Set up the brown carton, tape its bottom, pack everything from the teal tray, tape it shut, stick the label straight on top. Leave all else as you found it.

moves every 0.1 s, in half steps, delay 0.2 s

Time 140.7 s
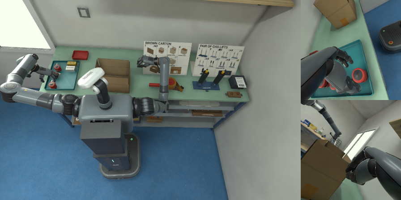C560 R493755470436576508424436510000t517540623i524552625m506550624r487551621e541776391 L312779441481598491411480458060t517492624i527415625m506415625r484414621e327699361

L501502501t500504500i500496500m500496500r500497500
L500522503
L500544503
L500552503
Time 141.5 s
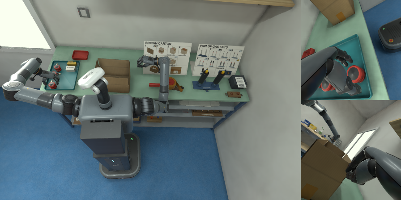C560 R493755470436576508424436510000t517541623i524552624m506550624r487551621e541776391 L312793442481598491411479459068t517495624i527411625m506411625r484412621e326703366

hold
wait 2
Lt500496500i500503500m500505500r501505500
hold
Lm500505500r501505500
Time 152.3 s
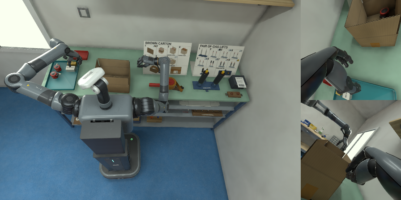C560 R493755470436576508424436510000t517541623i524552624m506550624r487551621e541776391 L361756466479596484440474424060t517492624i527415624m506415624r484415621e329696373

L451520502501464504500
L451520502504464504500
L451520502504464504500
L449522503501464504500
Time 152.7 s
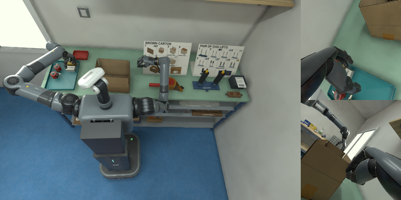C560 R493755470436576508424436510000t517541623i524552624m506550624r487551621e541776391 L351760467481596479461473412060t517492624i527415624m506415624r484415621e328697370

L449522503501464504500
L449520503501464504500
L451520502501464504500
L451520502501464504500
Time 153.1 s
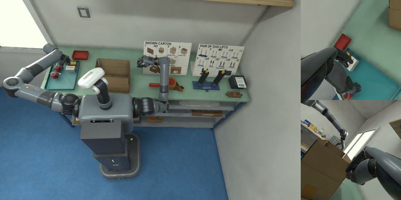C560 R493755470436576508424436510000t517541623i524552624m506550624r487551621e541776391 L340765467485596476488474404060t517492624i527415624m506415624r484415621e328698369

L451522502501464504500
L451522505504464504500
L449520503504464504500e502500507
L448520502501464504500
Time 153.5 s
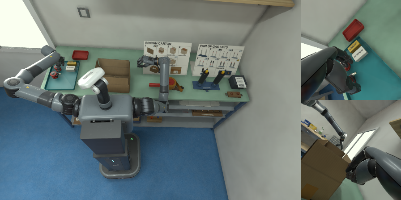C560 R493755470436576508424436510000t517541623i524552624m506550624r487551621e541776391 L328770468491596473519476405060t517492624i527415624m506415624r484415621e327700369

L451520502501464504500
L451522502501464504500
L449520503501464504500
L451520502501466504500
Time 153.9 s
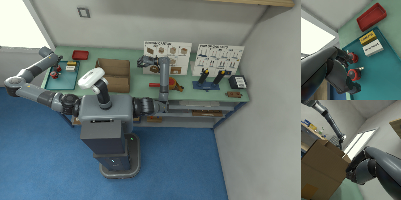C560 R493755470436576508424436510000t517541623i524552624m506550624r487551621e541776391 L316775468496596472546477414060t517492624i527415624m506415624r484415621e328701372

L460518500501472504500
L470512502503478503500
L484506502501488501500
hold
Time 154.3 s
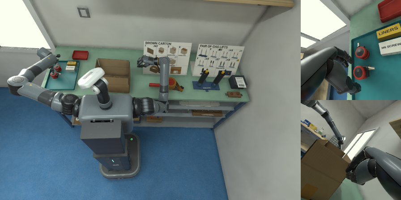C560 R493755470436577508424436510000t517541623i524552624m506550624r487551621e541776391 L308778469500596473563479425060t517492624i527415624m506415624r484415621e328703376

hold
hold
L497522497t500504500i500496500m500496500r500496500
L494546497
L496556499
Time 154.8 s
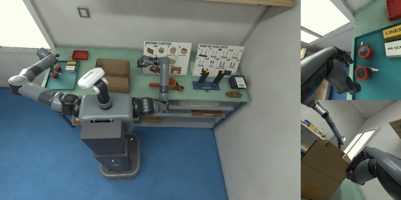C560 R493755470436576508424436510000t517541623i524552624m506550624r487551621e541776391 L307780469500596473565479427062t517492624i527414624m506414624r484414621e328704376

L499552499
L499544499
L500534500
L500520497
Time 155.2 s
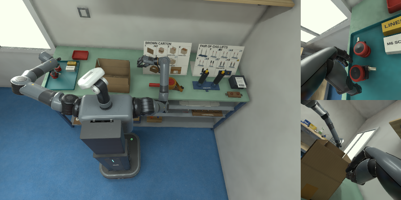C560 R493755470436576508424436510000t517541623i524552624m506550624r487551621e541776391 L306792469500596473565479427068t517496624i527411624m506411624r484411621e328708378

hold
hold
hold
Lt500496499i499507500m500505500r501506500
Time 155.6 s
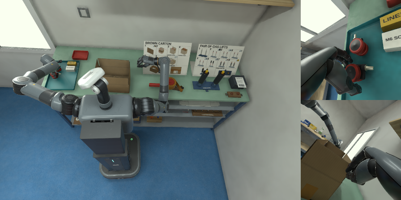C560 R493755470436576508424436510000t517541623i524552624m506550624r487551621e541776391 L306794468500596473565479427068t517496624i527411624m506411624r484411621e328709379

Lt500496499
Lt500495500m500505500
Lt499494500i499506500m500505500r500505500
Lm500505500r500505500
Lt500495500i499505500m500505500r500505500
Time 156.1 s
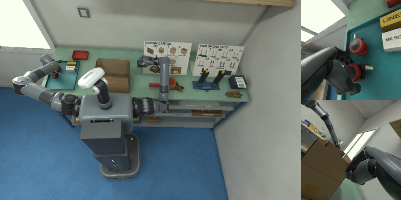C560 R493755470436576508424436510000t517541623i524552624m506550624r487551621e541776391 L306794468500596473565479427058t517491623i527418624m506416624r484417621e328709379

Lt500496500i500505500m500505500r500505500
Lt500496500m500505500r500505500
Lt500501500i500499500m500505500r500505500
Lm500505500r500505500
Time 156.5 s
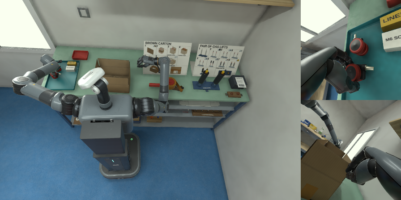C560 R493755470436576508424436510000t517541623i524552624m506550624r487551621e541776391 L306794468500596473565479427047t517486623i526423624m506423624r485423621e328709379

Lm500505500r500505500
Lt500496500i500502500m500500499r500503500
Lt501488499i500506499m500501499
Lt501482498i499509499m500502499
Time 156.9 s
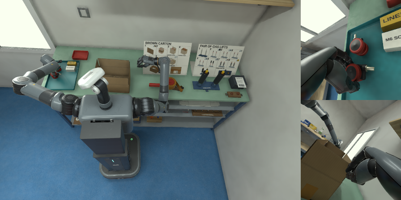C560 R493755470436576508424436510000t517541623i524552624m506550624r487551621e541776391 L306794468500596473565479427047t517488623i526422624m506427625r485429621e328709379

L508488500i499508499m500505499
L521470498t501485498i499510499m500507499r500501500
L541454495r500502500
L565446491500504500500e500470483
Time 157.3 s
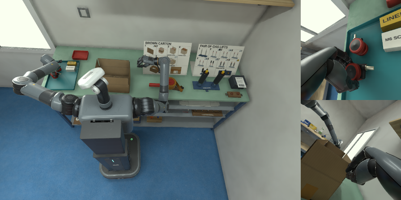C560 R493755470436577508424436510000t517541623i524552624m506550624r487551621e541776391 L308792468500596473565479427041t516483623i526424624m506426624r485430621e328708378

L583442489497510500500
L589444489496516499500
L592446489494520497500
L592446489491524497500
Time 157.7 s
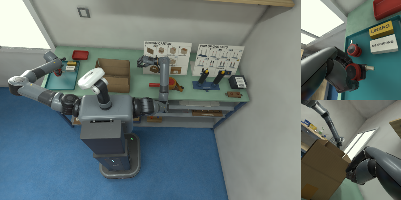C560 R493755470436576508424436510000t517541623i524552624m506550624r487551621e541776391 L322781466499596473562479424041t516483623i526425624m506427625r485431621e328702374

L592446489491524497500
L593446490493524496500
L593446490493526496500
L595446489493526499500
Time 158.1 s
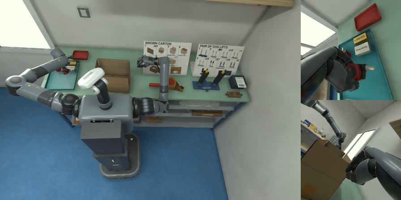C560 R493755470436576508424436510000t517541623i524552624m506550624r487551621e541776391 L342769464495595469547475415041t516483623i526425624m506427625r485431621e328699373

L595446489493524499500
L592446489491524497500e512482525
L592446489491526497500e515482531
L592446489494524497500e517482534
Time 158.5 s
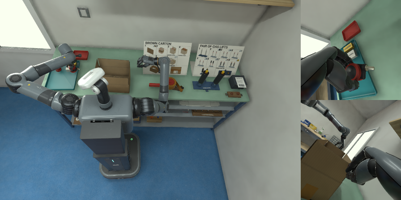C560 R493755470436576508424436510000t517541623i524552624m506550624r487551621e541776391 L363757462490593466530470409041t516483623i526425624m506427625r485431621e330696377

L592448489494524497500
L592448489494522497500
L595452489494518497500
L596462490496512499500
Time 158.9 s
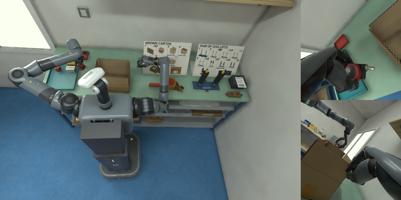C560 R493755470436576508424436510000t517541623i524552624m506550624r487551621e541776391 L383746459485592464512466407041t516483623i526425624m506427625r485431621e335693385

L597476489497508500500e539486555
L599492487e545484555
L593514488
L580540489
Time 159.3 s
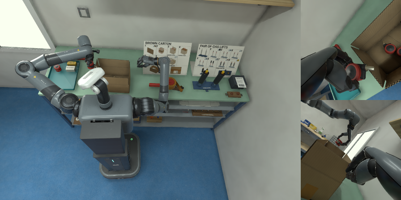C560 R493755470436577508424436510000t517541623i524552624m506550624r487551621e541776391 L405739457482591463503463407041t516483623i526425624m506427625r485431621e343689397

L556566494
L528588497
L511600497
L503604497e499538513
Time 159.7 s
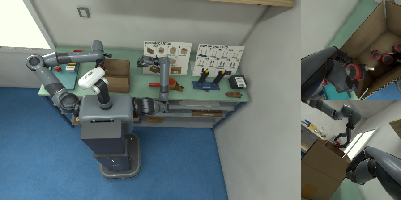C560 R493755470436576508424436510000t517541623i524552624m506550624r487551621e541776391 L421750455482591463504463407041t516483623i526425624m506427625r485431621e350694407

L500606497501500499500e496538510
L499606499e497546511
L499600499501500499500e500548511
L499590499e506540511
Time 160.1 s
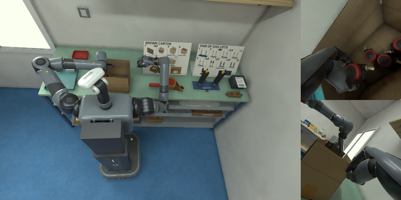C560 R493755470436576508424436510000t517541623i524552624m506550624r487551621e541776391 L421773455482591463504463407041t516483623i526425624m506427625r485431621e350703410

L500568500e502532507
L500546500e503526506
L500524500
hold
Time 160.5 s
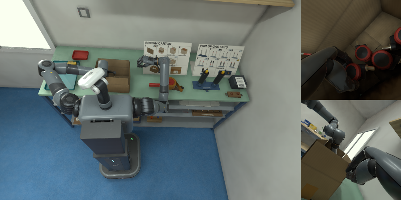C560 R493755470436576508424436510000t517541623i524552624m506550624r487551621e541776391 L421792455482591463504463407041t516483623i526425624m506427625r485431621e351711412

L499502499
hold
hold
Lt501492499i500505499m500503499
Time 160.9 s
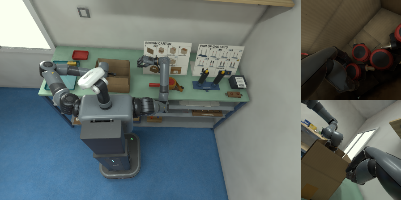C560 R493755470436576508424436510000t517541623i524552624m506550624r487551621e541776391 L421793455482591463504463407042t516484623i526424624m506427625r485431621e351712412

L500498500t500499500i500501500m500501500
Lt500501500i500499500m500499500r500499500
Lt500501500i500498500m500498500r500498500
Lt500502500i500498500m500497500r500497500
Lt500502500i500497500m500497500r500496500
Lt500508500i501492500m500490500r499487500
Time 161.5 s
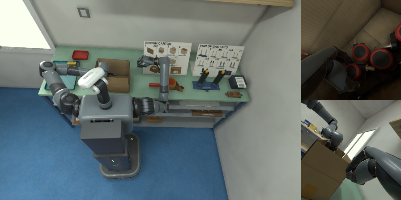C560 R493755470436576508424436510000t517541623i524552624m506550624r487551621e541776391 L421793455482591463504463407047t516486624i526422625m506424625r485429621e351712412

Lr499487500
Lt501504500i500496500r499489500
Lm500498500
L500486500
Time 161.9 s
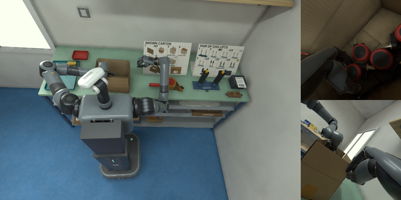C560 R493755470436576508424436510000t517541623i524552624m506550624r487551621e541776391 L421793455482591463504463407061t516493624i527415625m506415625r484417621e351711412

L500462500t500499500
L500434500
L500412500
L500400500e497446486
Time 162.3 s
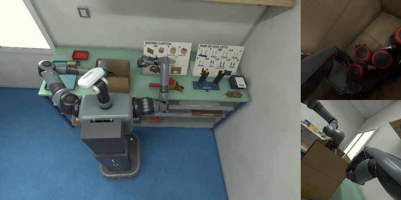C560 R493755470436576508424436510000t517541623i524552624m506550624r487551621e541776391 L421785455482591463504463407060t517492624i527415625m506415625r484415621e350708411

L500398500
L500396500
L499396501
L490404504
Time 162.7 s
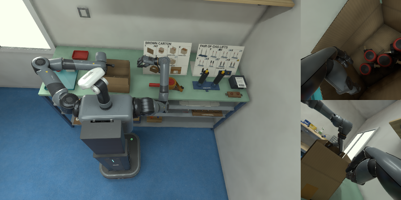C560 R493755470436576508424436510000t517541623i524552624m506550624r487551621e541776391 L421762455483592464503464407060t517491624i527415625m506415625r484415621e349697408

L475416509
L451438516
L427464524
L408486528e467496457
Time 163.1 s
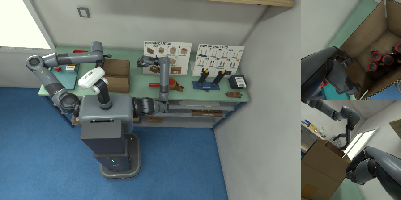C560 R493755470436576508424435510000t517541623i524552624m506550624r487551621e541776391 L416744456483592464503464407060t517491624i527415625m506415625r484415621e347691402

L403502531
L406516531
L408530528500504500500
L408536528500508500500
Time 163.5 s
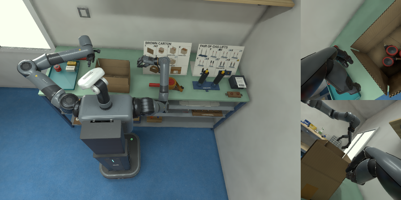C560 R493755470436576508424436510000t517541623i524552624m506550624r487551621e541776391 L395744463483592463503463407060t517491624i527415625m506415625r484415621e339692393

L408538528503514500500
L410538527507518498500
L410538527507520498500
L408540525506520497500
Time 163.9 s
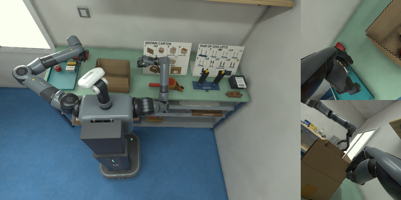C560 R493755470436576508424436510000t517541623i524552624m506550624r487551621e541776391 L374752469480592467494466406060t517491624i527415625m506415625r484415621e334696386

L410540527506520497500e490506479
L410538527506520497500
L410536527507520498500
L410538527506520500500
